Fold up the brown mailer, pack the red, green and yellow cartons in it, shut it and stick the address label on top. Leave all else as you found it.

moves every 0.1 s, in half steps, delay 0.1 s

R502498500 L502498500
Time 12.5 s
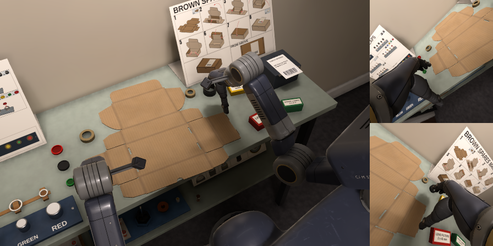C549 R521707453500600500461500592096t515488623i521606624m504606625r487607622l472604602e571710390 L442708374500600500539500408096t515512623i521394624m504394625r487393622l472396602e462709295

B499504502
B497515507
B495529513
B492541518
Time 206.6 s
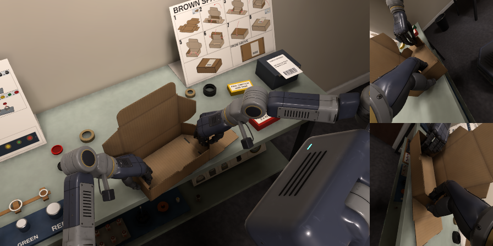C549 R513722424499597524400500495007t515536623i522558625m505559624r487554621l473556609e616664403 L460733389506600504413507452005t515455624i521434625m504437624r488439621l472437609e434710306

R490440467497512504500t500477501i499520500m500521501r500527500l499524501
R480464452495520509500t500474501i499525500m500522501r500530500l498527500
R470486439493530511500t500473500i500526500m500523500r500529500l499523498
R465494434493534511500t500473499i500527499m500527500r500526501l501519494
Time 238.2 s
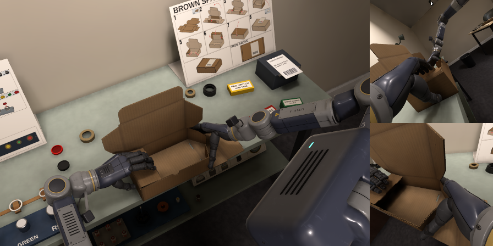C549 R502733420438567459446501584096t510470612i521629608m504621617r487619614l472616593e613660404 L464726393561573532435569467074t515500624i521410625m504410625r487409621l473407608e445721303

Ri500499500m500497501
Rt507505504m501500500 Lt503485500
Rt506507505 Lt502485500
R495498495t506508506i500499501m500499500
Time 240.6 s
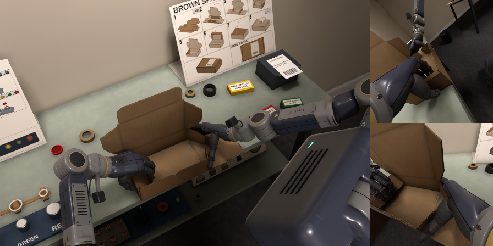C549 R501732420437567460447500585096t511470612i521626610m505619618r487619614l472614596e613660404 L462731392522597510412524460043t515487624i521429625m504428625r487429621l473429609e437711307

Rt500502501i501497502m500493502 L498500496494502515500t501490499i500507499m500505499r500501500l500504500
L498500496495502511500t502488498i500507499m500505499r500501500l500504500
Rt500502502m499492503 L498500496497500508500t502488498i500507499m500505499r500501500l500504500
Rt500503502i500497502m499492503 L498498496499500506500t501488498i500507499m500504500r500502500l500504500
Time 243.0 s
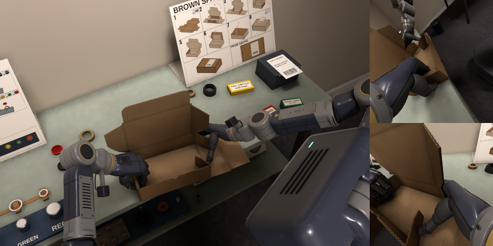C549 R501732420437567461447500585096t514473616i521615619m504616620r487617616l473610598e613660404 L460733390507600503408507461004t514468624i521450624m504449624r488438621l473446609e435707309

L500500498t505465484i497517492m501511494
Rt500500499 L500498498500500500500m501511494r500502500
Rt501501500 Lr500502500
Rt499502501 L496500500500498500500m503512494
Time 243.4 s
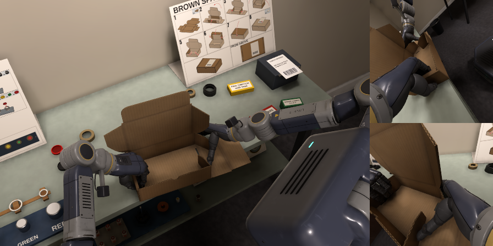C549 R501733420437567461447500585096t515470613i521615619m504616620r487617616l473610598e613660404 L460733390507600502408507461003t514468624i522450625m501449624r487441620l472447609e435707310

R500498496t501502501 L496500499r501503499
Rt498502500
Rt503500500 L498500498
Rt503500500
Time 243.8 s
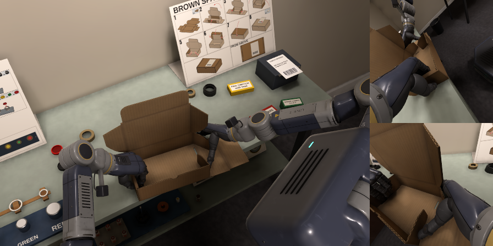C549 R501732420437567460447500585096t513473614i521615619m504616620r487617616l473610598e613660404 L459733390506600502408507460003t514468624i521450625m503449625r488443620l472447609e435707310

Rt505499500 L500502498
Rt502500500
Lt506466484m502513492
Rt499500500
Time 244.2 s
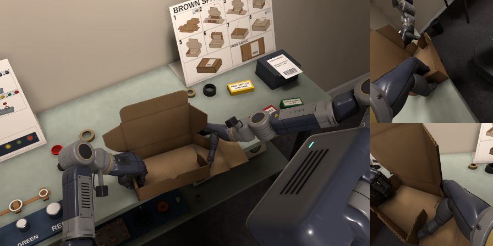C549 R501732420437567460447500585096t516472614i521615619m504616620r487617616l473610598e613660404 L459733390506600502408507460003t514468624i521450625m503449625r488444620l472447609e435707310

hold
Rt502500500l499503498
Rt504500500
Rt503500500
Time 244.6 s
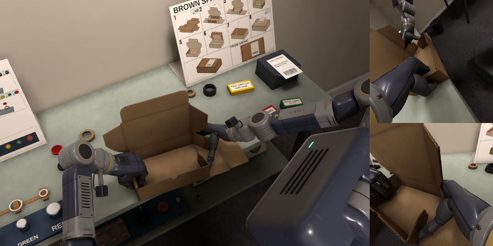C549 R501732420437567460447500585096t514472614i521615619m504616620r487617616l473611598e613660404 L459733390506600503408507460003t514468624i521450625m505449625r488444620l473447609e435707310

Rt502501500
Rt498501500
Rt502500500
Rt502498499 L502504498
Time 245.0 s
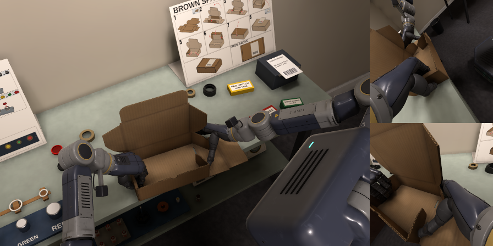C549 R501732420437567460447500585096t514475615i521615619m504616620r487617616l472613596e613660404 L459733390506600502408507460003t514468624i521450625m505449624r488444620l473447609e435707310

Rt503499499
Rt501499499
R504498500t501500501i500495503m500495503r500495503l500496503
R521492505t501509506r500494503l500495504e521506491
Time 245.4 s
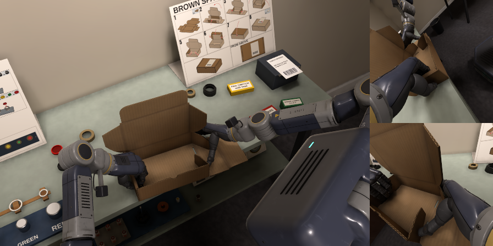C549 R501732420437567460447500585096t515477616i521615619m504616620r487616616l472613596e613660404 L459733390506600503408507460003t514468624i521450625m505449624r488444620l473447609e435707310

R540484511t500511507i500494503m500494503r500494503 Lt506466485m500514492
R561474517i500494503m500494503r500495503l500495503
R572466513t500508502i500492503m500493502r500496502l500496503
R576456498t500525503i499483505m500489502
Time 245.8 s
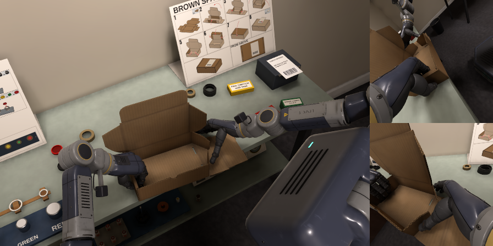C549 R511728423437567461447500585096t515487622i521607623m504608624r488609621l472606601e625657398 L459733390506600503408507460003t515468624i521450625m506449624r488444620l473447609e435707310

R574450483502500500500t500501500i499500500m500501500
R551456471502502498500t500495500i500505499m500503500
R517476478
Rt500494499 Lm499514491
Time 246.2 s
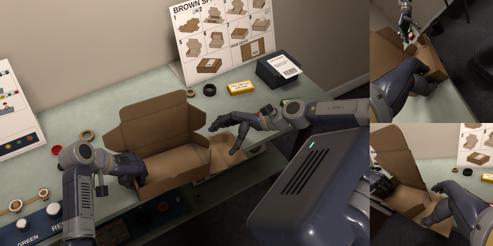C549 R525719419437568462448500586096t515491624i521605624m504606625r488607621l472605602e633649389 L459733390506600503408507460003t515468624i521450625m506449624r488444620l473448609e435707310

R498500500500498500500
R500500500
hold
hold
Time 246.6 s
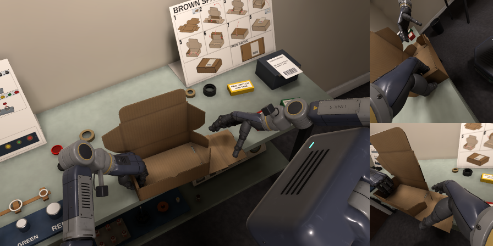C549 R524719419437568462448500585096t515487623i521606624m504606625r488607621l472605602e633649389 L459733390506600502408507460003t515468624i521450625m505449624r488444620l473448609e435707310

R498496498502500502500
R490488501505502505500 Lt505467485m500515490l501502499
R478478505509506509500
R469468510516508512500
R463458513518510516500
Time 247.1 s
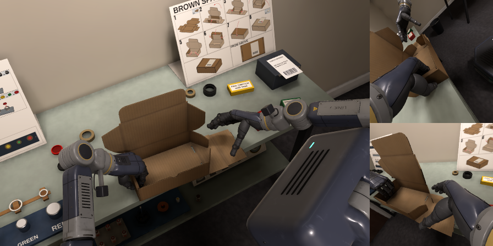C549 R522716420434567466450495586096t515487623i521606624m504606625r488607621l472605602e634651389 L459733390506600502408507460003t515468624i521450625m504450624r488444620l473448609e435707310

R462448515520514518500
R466444518522520517500e497528508
R472444520524524513500e499536508
R480448521521526507500e499540508
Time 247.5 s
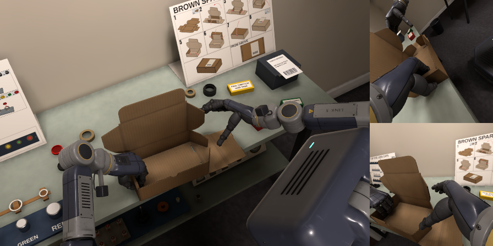C549 R513705424423562484461475589096t515487623i521606624m504606625r488607621l472605602e634656390 L459733390507600502408507460003t515468624i521450625m504450624r488444620l473449608e435707310

R490456519518528502500e493540511
R502466520516530496500e493542511 Le502496498
R514478516511532489500e491546511 Lm501516489l500501500
R525494509505530479500e487542510
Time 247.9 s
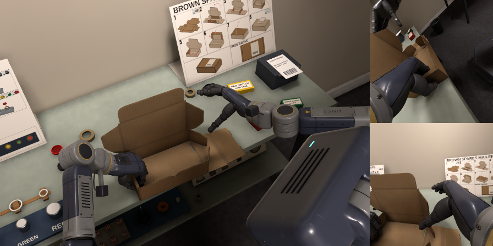C549 R512695431423562512483461591096t515487623i521606624m504606625r488607621l472605602e632666393 L459733390507600502408507460003t515468624i521450625m504450624r488444620l473449608e435706309

R530504498500526472500e487540510
R535514488496520468500e489540507
R539524477492514465500e487538506
R542528466489508461500e487530508
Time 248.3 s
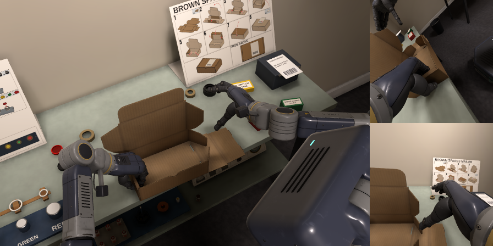C549 R518697431438575524492464593096t515487623i521606624m504606625r488607621l472605602e631673394 L459733390507600502408507460003t515468624i521450625m505450624r488444620l473449609e435706309

R540528463487502461500e487528506
R537526459487498463500e487526506
R535522459488496467500e486522504
R532518464489496473500e490518503
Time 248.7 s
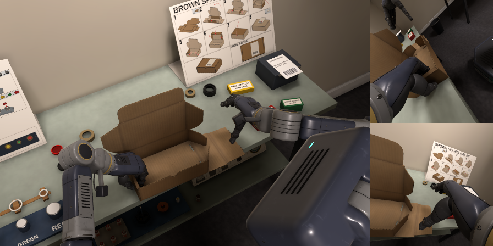C549 R528704423463591518486476596096t515487623i521606624m504606625r488607621l472605602e628680394 L459733390506600502409507460003t515468624i521450625m505450624r488444620l473449609e435707309

R527514470491496479500e494510503
R517510478494496485500e492510503
R508504487497496490500e494506503
Lt504467486l501501500
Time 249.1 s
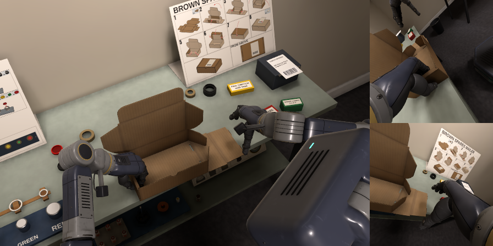C549 R535708416478597510479485597096t515487623i521606624m504606625r488607621l472605602e627683395 L459733390506600502409507460003t515468624i521450625m505450624r488444620l473449609e435707310

R502498498
hold
hold
R475500463502498498500
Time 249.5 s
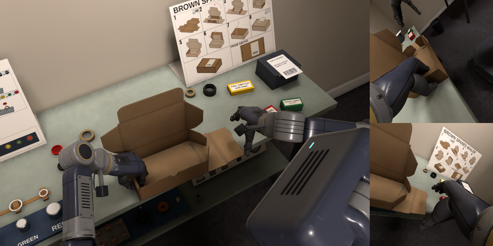C549 R535708416480597510478486597096t515487623i521606624m504606625r488607621l472605602e627683395 L459733390506600502409507460003t515468624i521450625m505450624r488444620l474449609e435707310

R452500425504496498500
R443500412504494498500e400482553
R441502413503494496500e384472553 Li498517492m501517488
R436502421505492495500e373446544
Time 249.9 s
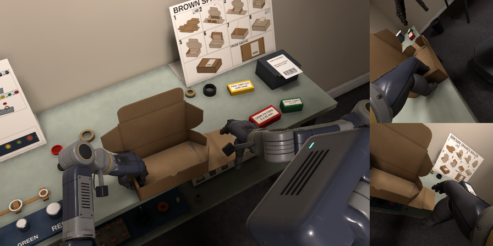C549 R524708398482598512474484595096t515487623i521606624m504606625r488607621l472605602e606679406 L459733390506600502409507460003t515468624i521450625m505450624r488444620l473449609e435707310

R427504431505492495500e369418533
R418508442505490495500e366406511
R413510448507490495500e371418496
R411508453507490495500e377450481
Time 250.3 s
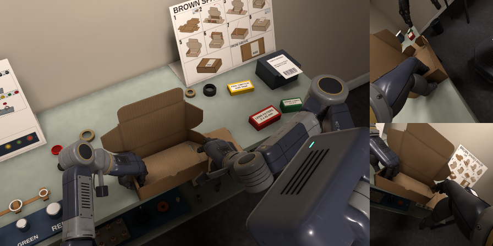C549 R509710387484598515468480593096t515487623i521606624m504606625r488607621l472605602e584665410 L459733390507600502408507460003t515468624i521450625m504450624r488444620l473449609e435707309

R410508455507488495500e386484472
R410508455507488495500e395502467 Ll499501500
R412510455507490495500e402506462
R418514460505490495500e418504460
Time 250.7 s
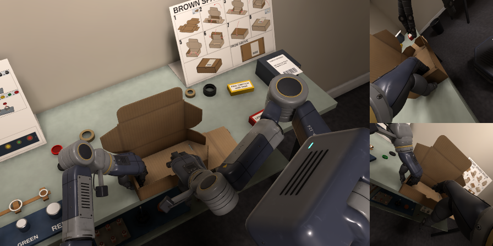C549 R488711377487597520460476588096t515487623i521606624m504606625r488607621l472605602e557659404 L459733390507600502408507460003t515468624i521449625m504450624r488444620l473450609e435707310

R425518467506492497500
R439526479
R452534490
R469534498
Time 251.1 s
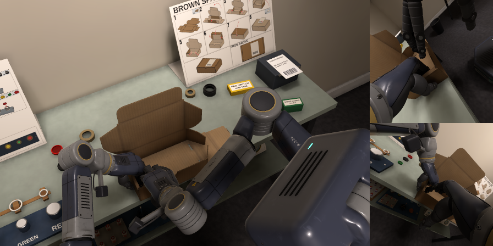C549 R471718371489597523455475586096t515487623i521606624m504606625r488607621l472605602e540663394 L459733390507600502408507460003t515468624i521449625m504450624r488444620l472450609e435707310

R486526500 Lt503468486l500501500
R496514499
R500504498500498500500
R502500500e502494502
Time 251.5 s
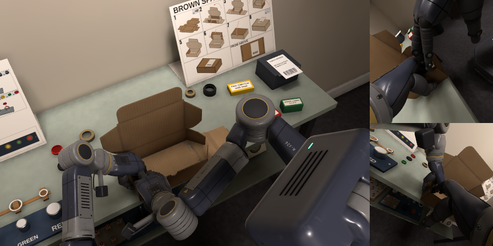C549 R469722370488597523455475586096t515487623i521606624m504606625r488607621l472605602e538665393 L459733390507600502409507460003t515468624i521449625m504450624r488444620l472450609e435707310

Re502492502
hold
hold
R502500502
R502502502
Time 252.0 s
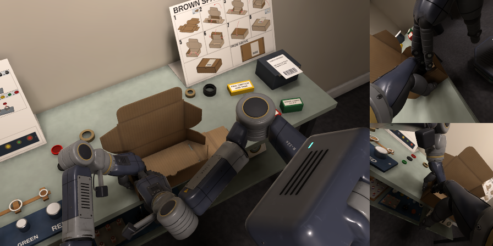C549 R469722371488597523455475585096t515487623i521606624m504606625r488607621l472605602e538664393 L459733390507600502408507460003t515468624i521449625m504450624r488444620l472450609e435707309

R504508501
R504512500
R502516500 Lt503468486l501502499
R502520500
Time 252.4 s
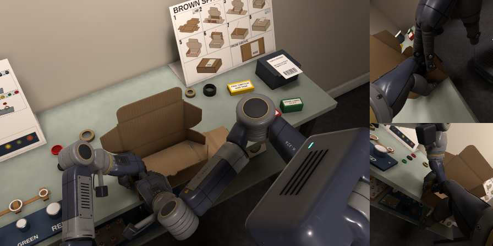C549 R469723371488597523455474585096t515487623i521608624m504606625r488607621l472605602e538665394 L459733390507600502408507460003t515468624i520449625m504450624r488444620l472450609e435707309

R502522500i500497501
R502526502i499495502
R504522503i499492503
Ri497489504
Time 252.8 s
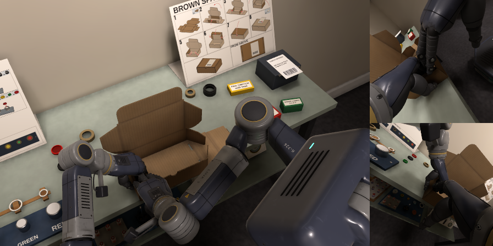C549 R469726370486596524454472585096t515488623i523614621m504606625r488607621l472605602e538667393 L459733390507600503408507460003t515468624i520449625m504450624r488444620l472451609e435707310

Ri496487505
Ri495486505
Ri495484506
Ri494483506
Ri494482506
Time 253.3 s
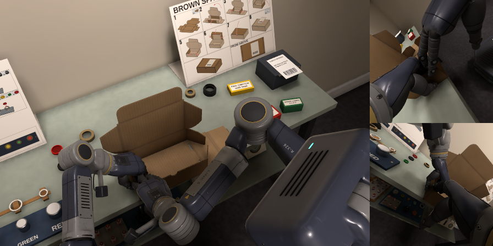C549 R468726371486596525454472584096t515488623i524611622m504606625r488607621l472605602e538667393 L459733390507600502408507460003t515468624i520449625m504450624r488444620l472451609e435707310

Ri493483505 L500506500
Ri493482505 L500508500
Ri493483505 L500512500
Ri495495501 L500514498t500470487i499520490
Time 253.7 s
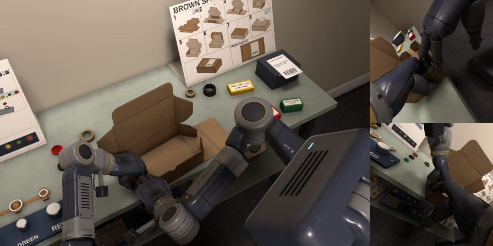C549 R469727371487596523454473585096t515488623i521595627m503607625r488607621l472605602e538668393 L459733390507600503409507460002t517467624i520448626m504451623r488444620l473452608e435707310

Ri495499500 L500516498
Ri494501499 L500518498
Ri494503498m502499500 L500522498
Ri494505498r500499501 L500524498t503466483m501507497
Ri494507498m503498501
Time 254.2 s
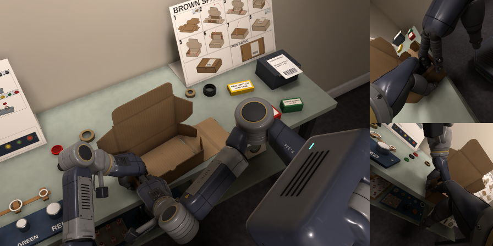C549 R469727370487597523454474585096t515487623i521596627m503608625r487608621l472605602e538668393 L459734390507600503409508460002t516467624i520448625m504451623r488444620l473452608e436707309

Ri494509497m503497501
Ri494510496r500498501
Ri494510496m503496501
Ri494511495m504495501r500497501
Ri494512495r500496501
R505500505498502500500i494514494m504494501
